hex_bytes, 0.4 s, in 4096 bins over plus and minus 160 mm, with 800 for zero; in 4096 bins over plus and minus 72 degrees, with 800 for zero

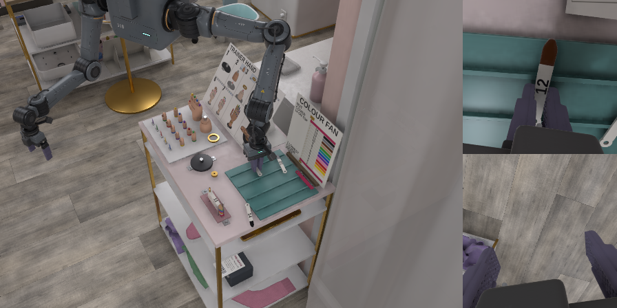R -838 1400 1386, 0 100 0, -86 0 51, 94. L 95 1284 1191, 0 100 0, 92 0 40, 13. Base. Camera 2097, 0 71 70, 100 0 0

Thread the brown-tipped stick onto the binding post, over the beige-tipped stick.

8008008008008008000007606757428038014C2FFF800800800
